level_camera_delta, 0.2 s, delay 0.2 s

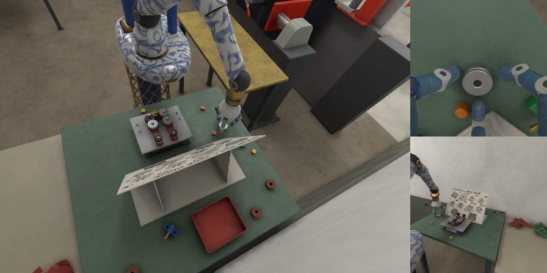R 172 700 497, 0 100 -2, 63 -1 -78, 52, tips 0 -34 146, 30 17 146, -29 17 146. Base. Camera 725, 10 85 52, 99 -12 0

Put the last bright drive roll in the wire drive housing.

R500513500500500500487t500507500i494497500m505497500 B500500500
